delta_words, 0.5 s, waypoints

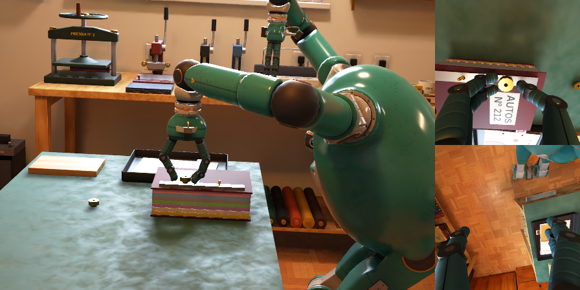R 189 257 1961, 0 100 0, -21 0 -98, 126, tips 0 -75 146, 12 74 147, -12 74 147. L -55 437 1396, -1 100 0, -100 -1 -2, 30, tips 0 24 145, 12 -24 146, -12 -23 146. Base. Camera 538, 1 25 97, 100 -5 0

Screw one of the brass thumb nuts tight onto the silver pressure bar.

R left 1 tipaway 0 L right 2 near 2 tipaway 1 ccw 61 open 1t500500500i500499500m500500500 B500500500
